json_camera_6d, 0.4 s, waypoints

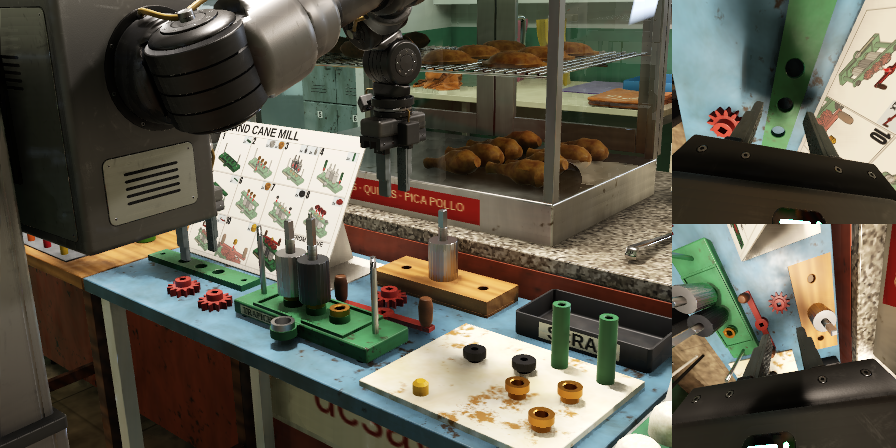R 99 -63 1358, 4 95 29, 74 -23 64, 35. L -272 51 1598, 5 95 30, 68 -25 69, 57. Base. Camera 557, -5 -95 -30
{"right": {"position": [0.099, -0.063, 1.358], "rotation": [-0.676, -0.189, 0.712, 0.736, -0.228, 0.638], "gripper": 0.035}, "left": {"position": [-0.272, 0.051, 1.598], "rotation": [-0.735, -0.168, 0.657, 0.676, -0.249, 0.693], "gripper": 0.057}, "base": [0.000, 0.000, 0.000]}

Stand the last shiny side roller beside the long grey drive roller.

{"right": {"position": [0.183, -0.055, 1.391], "rotation": [-0.673, -0.190, 0.715, 0.738, -0.235, 0.633], "gripper": 0.035}, "left": {"position": [-0.272, 0.051, 1.598], "rotation": [-0.735, -0.168, 0.657, 0.676, -0.249, 0.693], "gripper": 0.057}, "base": [0.000, 0.000, 0.000]}
